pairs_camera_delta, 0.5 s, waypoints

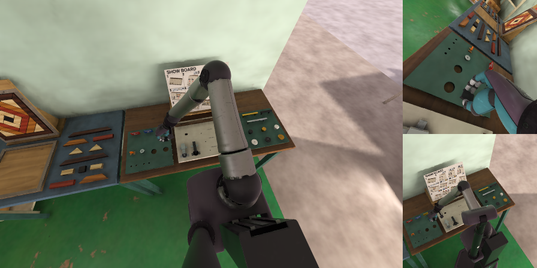R -234 31 909, 10 48 87, -99 13 5, 22, tips 15 29 124, 23 66 125, 6 65 125, -10 42 56, -22 42 51. Base. Head -12 60. Camera 1752, 0 -50 -87

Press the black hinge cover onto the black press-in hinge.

position x=+135 y=+20 z=-11 rotation rx=+0.1 ry=+1.7 rz=-6.6 grip=-15 thumb thumb_x=+0 thumb_y=+10 thumb_z=-3 index index_x=-1 index_y=-5 index_z=-1 middle middle_x=+0 middle_y=-5 middle_z=-2 ring ring_x=+0 ring_y=+1 ring_z=+0 little little_x=+0 little_y=+0 little_z=+0 | base forward=+0 left=+0 turn_left=+0.0
